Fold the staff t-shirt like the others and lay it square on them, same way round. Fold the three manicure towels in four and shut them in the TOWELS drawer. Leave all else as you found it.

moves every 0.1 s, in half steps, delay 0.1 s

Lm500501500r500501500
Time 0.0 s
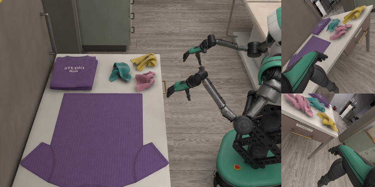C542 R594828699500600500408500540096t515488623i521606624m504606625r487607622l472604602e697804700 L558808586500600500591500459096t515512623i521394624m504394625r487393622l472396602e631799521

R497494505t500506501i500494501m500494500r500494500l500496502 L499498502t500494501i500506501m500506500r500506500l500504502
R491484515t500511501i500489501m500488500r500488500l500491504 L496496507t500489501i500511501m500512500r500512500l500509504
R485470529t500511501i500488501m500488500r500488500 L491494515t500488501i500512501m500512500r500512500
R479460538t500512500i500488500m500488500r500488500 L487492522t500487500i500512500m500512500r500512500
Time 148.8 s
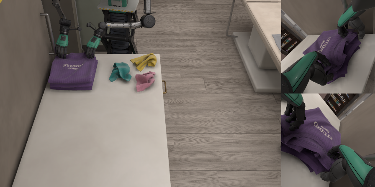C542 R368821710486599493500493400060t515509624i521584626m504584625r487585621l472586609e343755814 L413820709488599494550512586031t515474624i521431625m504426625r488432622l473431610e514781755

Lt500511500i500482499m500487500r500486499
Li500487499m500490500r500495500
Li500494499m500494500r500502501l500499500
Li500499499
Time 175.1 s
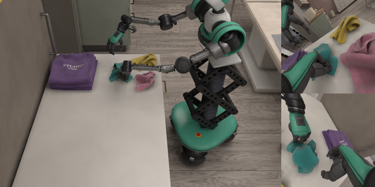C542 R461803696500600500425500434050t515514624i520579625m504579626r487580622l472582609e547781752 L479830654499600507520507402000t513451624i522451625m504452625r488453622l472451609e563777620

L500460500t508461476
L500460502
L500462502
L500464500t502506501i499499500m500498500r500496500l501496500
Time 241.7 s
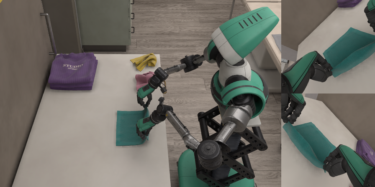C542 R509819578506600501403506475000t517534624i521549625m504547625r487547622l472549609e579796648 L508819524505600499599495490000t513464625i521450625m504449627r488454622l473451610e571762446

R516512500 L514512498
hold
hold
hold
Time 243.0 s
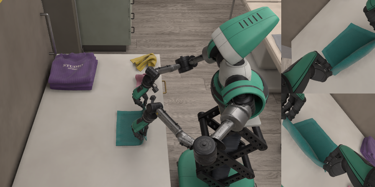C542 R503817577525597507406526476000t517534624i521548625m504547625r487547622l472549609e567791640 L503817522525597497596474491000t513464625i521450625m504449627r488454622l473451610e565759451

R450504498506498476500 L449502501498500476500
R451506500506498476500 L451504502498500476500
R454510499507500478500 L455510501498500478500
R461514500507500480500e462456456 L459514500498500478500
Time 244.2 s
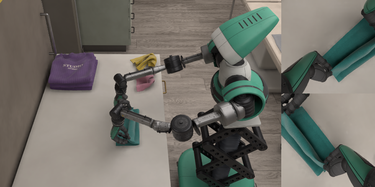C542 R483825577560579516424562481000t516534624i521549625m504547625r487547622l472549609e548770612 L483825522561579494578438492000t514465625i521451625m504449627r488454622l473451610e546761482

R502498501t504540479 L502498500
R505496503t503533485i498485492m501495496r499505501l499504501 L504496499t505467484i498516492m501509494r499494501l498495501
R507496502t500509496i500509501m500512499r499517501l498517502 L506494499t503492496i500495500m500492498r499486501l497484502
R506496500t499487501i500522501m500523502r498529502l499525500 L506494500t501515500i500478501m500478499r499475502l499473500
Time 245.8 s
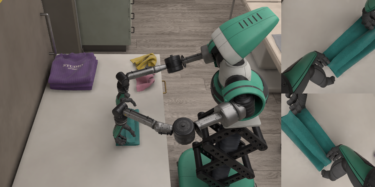C542 R486823578559579516424562481045t515517625i521577626m504577625r488577622l473580609e549773616 L486823522561579494579439492045t515483624i521423625m504423626r487423622l473421609e548761478

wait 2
R501498498498500507500 L500498502501500506500
R501498496495500514500 L501498504502502514500
R500496494493500522500 L503496505504502522500e515498461
R502496493492500527500 L504496507503504528500
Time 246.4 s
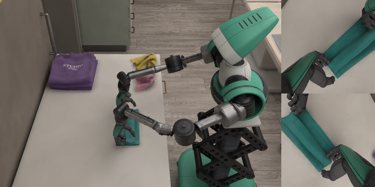C542 R486822578555582515421557480045t515517625i521577626m504577625r488577622l473580609e550775619 L486823522557582494581442491045t515483624i521423625m504423626r487423622l473421609e549761475

R504496491491500529500 L504496507504504532500
R504496493491500531500 L506498509504504532500
R504496493491500531500 L506498507506504530500
R505496495491500529500 L508498506506504530500
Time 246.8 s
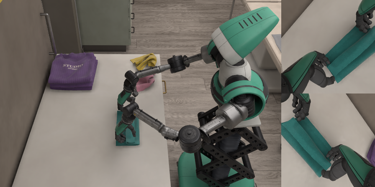C542 R486822576536593510410538477045t515517625i521577626m504577625r488577622l473580609e555782628 L486822524538592495592462488045t515483624i521423625m504423626r487423622l473421609e554761465

R505498495489500530500 L508498506504504532500
R505498497491500531500 L508500506504504532500
R506498499491500531500 L507500504504504530500e525500469
R508500498491498529500 L507500504504502530500
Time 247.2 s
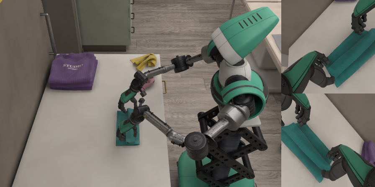C542 R486822575515599504404515475045t515517625i521577626m504577625r488577622l473580609e562788636 L487823525515599498597485483045t515483624i521423625m504423626r487423622l473421609e560763458

R508504498491500529500 L509504504504502532500
R508506500491500531500 L511510503506502531500
R511512501491500531500 L515514502506500531500
R511516501491500531500 L515518502506500530500
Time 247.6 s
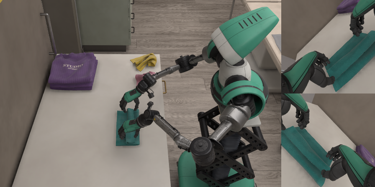C542 R487823574492600498404492475045t515517625i521577626m504577625r488577622l473580609e570793643 L488823526492600502598508482045t515483624i521423625m504423626r487423622l473421609e565765452

R508516500491500531500e541518524 L515518500506500530500
R506514500493500529500 L510516499504500530500
R500510500496500517500 L500510500503500520500
R492504500498500507500 L488502501502500508500
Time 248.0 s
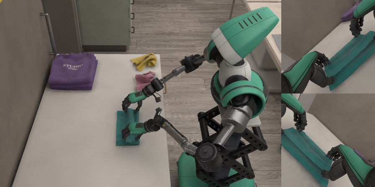C542 R488826574470595492408469476045t515517625i521577626m504577625r488577622l473580609e579797648 L490827527470595506594530483045t515483624i521423625m504423626r487423622l473421609e572770448

R477502500 L473500499500500502500
R467502500 L465500499
R463500501 L459498500
R463500501 L459498500e478494518
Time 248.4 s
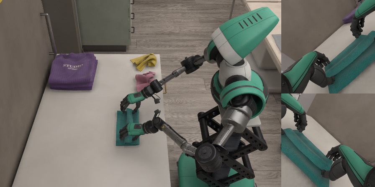C542 R483826574467594491409466476045t515517625i521577626m504577625r488577622l473580609e578797647 L485827527467594507593534483045t515483624i521423625m504423626r487423622l473421609e571771450

R465498499 L461498500
R467498500 L465498499
R471500501 L467498500
R471498499 L467496500
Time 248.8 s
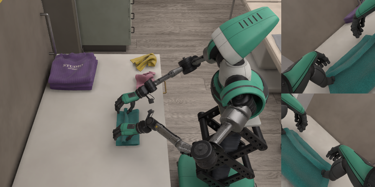C542 R476826574467594491409466476045t515517625i521577626m504577625r488577622l473580609e574795643 L476827527467594506593533483045t515483624i521423625m504423626r487423622l473421609e567770454

R469498502 L467498500
R471498501 L467498500
R471498499 L467498500
R469498500 L467496500
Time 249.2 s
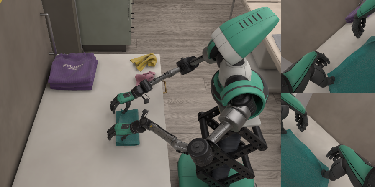C542 R469826574467594491409466476045t515517625i521577626m504577625r488577622l473580609e571794640 L469827527467594506593533483045t515483624i521423625m504423626r487423622l473421609e563770457

R469496500 L467496498
R469496500 L467496500
R467496500 L467496500e482492517
R469496500 L467494500e482490517
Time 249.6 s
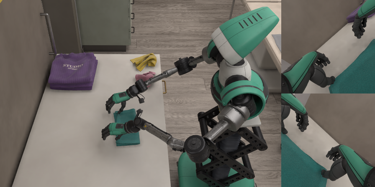C542 R462826574467594491409466477045t515517625i521577626m504577625r488577622l473580609e567792637 L462826527467594506593533483045t515483624i521423625m504423626r487423622l473421609e560770461

R473496501 L473496501
R482496501 L482494501
R490496501 L492498500
hold
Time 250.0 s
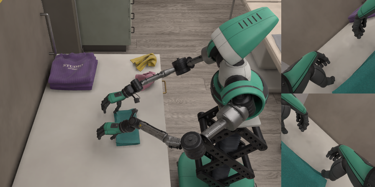C542 R457825574467594491409466477045t515517625i521577626m504577625r488577622l473580609e563790634 L456826527467594506593533483045t515483624i521423625m504423626r487423622l473421609e557769464

hold
R502500500
R502498501 L502498500t500499500
R509486510502500500500 L508488498500506498500
R516470521502502500500 L514474497499514494500
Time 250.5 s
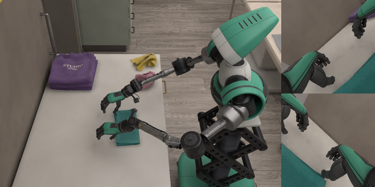C542 R456825574467594491409466477045t515517625i521577626m504577625r488577622l473580609e563790634 L456826527467594506593534483045t515483624i521423625m504423626r487423622l473421609e557769465

R527454534501504498500e511486543 L521458495498522490500
R536444542501506496500 L527450493497528486500
R540448550501506496500 L527458493495530487500
R543462553501506496500 L524474496495530487500
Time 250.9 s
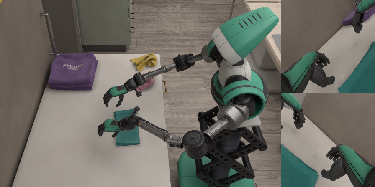C542 R461816581468594493408467479045t515517625i521577626m504577625r488577622l473580609e565788642 L460818526474596509591527468044t515483624i521423625m504423626r487423622l473421609e558761459

R541472556501506496500 L522486496496530491500
R544478557501506498500 L520492497497528495500
R546482558500506498500 L522498496497528497500
R546484560500506498500 L522496496498528499500
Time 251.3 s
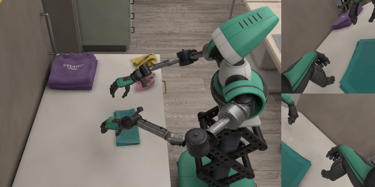C542 R471809592469595495407469482045t515517625i521577626m504577625r488577622l473580609e572786653 L465815525483598510583520449044t515483624i521423625m504423626r487423622l473421609e559755456

R545484563500504498500 L522496496496528499500
R547486562500504498500 L522498498495528497500
R547486564501506498500e548466558 L520498499495526497500e503498497
R547486564501506498500 L520498499497526497500e501500498
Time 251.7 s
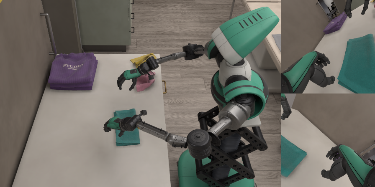C542 R481806605470595496406470486045t515517625i521577626m504577625r488577622l473580609e582783665 L470814525486599510571517432044t515483624i521423625m504423626r487423622l473421609e560755454

R550488566500506498500 L520498499497528497500
R550490568500504498500 L520498499495528497500
R551490570500504498500 L518498499495528497500
R551490571500506498500 L516498500495528497500
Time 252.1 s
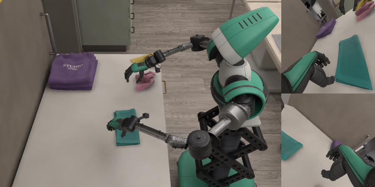C542 R492804619471596497405471489045t515517625i521577626m504577625r488577622l473580609e595773677 L474814524490599510557513419044t515483624i521423625m504423626r487423622l473421609e560755454

R554490573500506498500 L516500500497528497500
R554492573501504498500 L516500500497526497500
R556492572501504496500 L515500502495526497500
R556492574501504498500e553350499 L513498503496526499500
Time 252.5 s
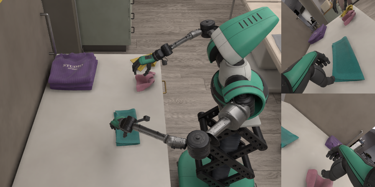C542 R503802634472596498404472493045t515517625i521577626m504577625r488577622l473580609e609751686 L478814524494599509539510408044t515483624i521423625m504423626r487423622l473421609e560757456

R557494576500504498500 L513498501498528499500
R558496580500506498500 L513500503497528497500
R560498582501506496500 L511500503495526497500
R560500580 L508498506495526497500
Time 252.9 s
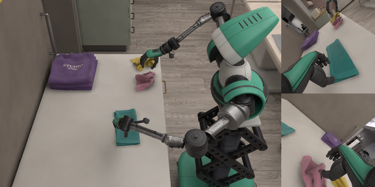C542 R515801650473596499404473497045t515517625i521577626m504577625r488577622l473580609e620724683 L481814525497600507520507402044t515483624i521423625m504423626r487423622l473421609e557758459

R550500566501504498500 L505498505495522497500e485492520
R535500549 L505500505498516499500
R519500524
R506500507
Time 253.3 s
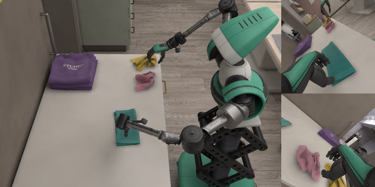C542 R526800664474596500404474500045t515517625i521577626m504577625r488577622l473580609e631715679 L483814526499600504504504400044t515483624i521423625m504423626r487423622l473421609e554757463

hold
hold
hold
hold
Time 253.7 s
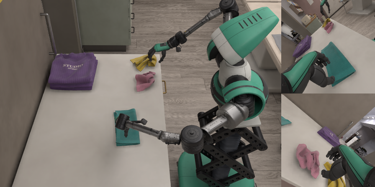C542 R526800665474597501403474500045t515517625i521577626m504577625r488577622l473580609e631715679 L483814526500600504503504400044t515483624i521423625m504423626r487423622l473421609e554757463

L502508500
L502520501
L503534503500498500500
L506542507498496500500
L508544506498494500500
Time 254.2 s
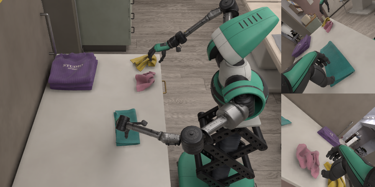C542 R526800665474597501403474500045t515517625i521577626m504577625r488577622l473580609e631715679 L483818526500600504504504400044t515483624i521423625m504423626r487423622l473421609e554759463

L507544504
L505536503500496500500
L503526503
L500512502
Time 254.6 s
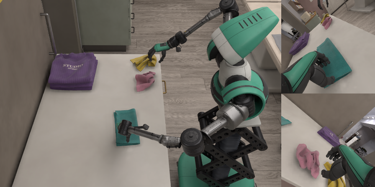C542 R526800665474597501403474500045t515517625i521577626m504577625r488577622l473580609e631715679 L484827527500600503507503400044t515483624i521423625m504423626r487423622l473421609e555763463

hold
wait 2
L502502500
L500504500
L500506500
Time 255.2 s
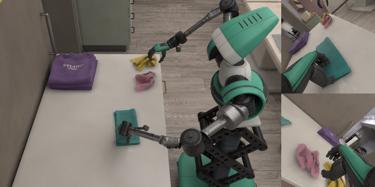C542 R526800665474597501403474500045t515517625i521577626m504577625r488577622l473580609e631715679 L485829527499600503507503400044t515483624i521423625m504423626r487423622l473421609e555764464

L500506500
L500508500
L500508500
L500506502
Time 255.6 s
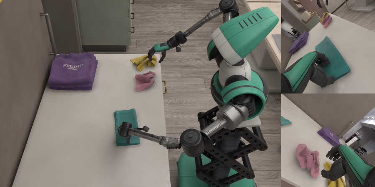C542 R526800665474597501403474500045t515517625i521577626m504577625r488577622l473580609e631715679 L484830527499600503507503400044t515483624i521423625m504423626r487423622l473421609e555764464

L500508500
L502508500
L502508500
hold
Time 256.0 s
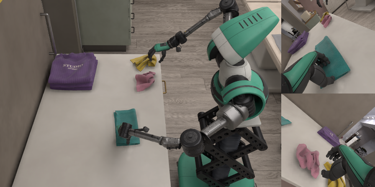C542 R526800665474597501403474500045t515517625i521577626m504577625r488577622l473580609e631715679 L484831528499600504507504400044t515483624i521424625m504424625r487423622l473421609e555765465

hold
L500508500500500498500t500497500i500503500m500503500r500503500l500504500
L500508502t500495500i500505500m500505500r500505500l500506500
L501508504m500505500r500505500l500506500
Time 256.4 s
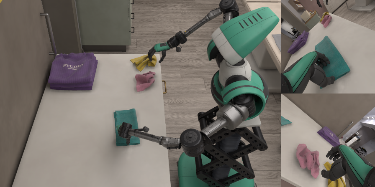C542 R526800665474597501403474500045t515517625i521577626m504577625r488577622l473580609e631715679 L484831528500600503508503400043t515482624i521425625m504425625r487424622l473423609e555765465

L501508504t500495500i500505500m500505500r500505500l500506500
L501508504t500496500i500505500m500505500r500505500l500505500
L501508504t500495500i500505500m500505500r500505500l500505500
L501508504t500495500i500505500m500505500r500505500l500505500
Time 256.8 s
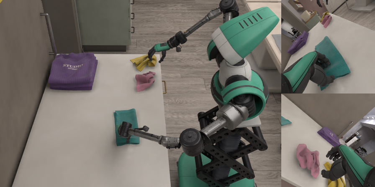C542 R526800665474597501403474500045t515517625i521577626m504577625r488577622l473580609e631715679 L484831529500600503507503400034t515479625i521430625m504431625r487431622l473431609e555765465

L501508504t500494500i500505500m500505500r500505500l500505500
L501510504t501494500i500505500m500505500r500505500l500505500
L501510506t501494500i500506500m500505500r500505500l500505500
L501508506t500493500i500506500m500505500r500505500l500504500
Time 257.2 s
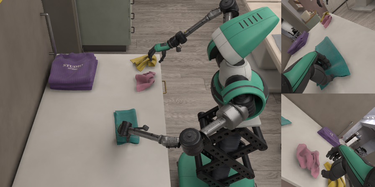C542 R526800665474597501403474500045t515517625i521577626m504577625r488577622l473580609e631715679 L484831530500600503508503400024t515475625i521435626m504436625r487437622l472437609e555765466

L501508504t500493500i500506500m500505500r500505500l500505500
L499510504t500494500i500507500m500505500r500505500l500505500
L499508504t500494500i500507500m500505500r500506500l500505500
L501508504t500493499i500508499m500505500r500506500l500505500
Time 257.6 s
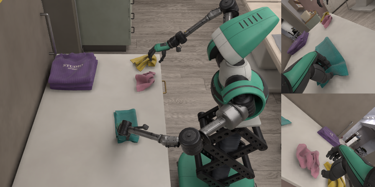C542 R526800665474597501403474500045t515517625i521577626m504577625r488577622l473580609e631715679 L484831532500600503508504400013t515469625i521442626m504442625r487443622l472443609e554765467

L501510504t500497499i500509499m500505500r500506500l500505500
L501510504i500509498m500506500r500506500l500505500
L500508502i500503499m500506500r500506499l500504500
Lm500506499
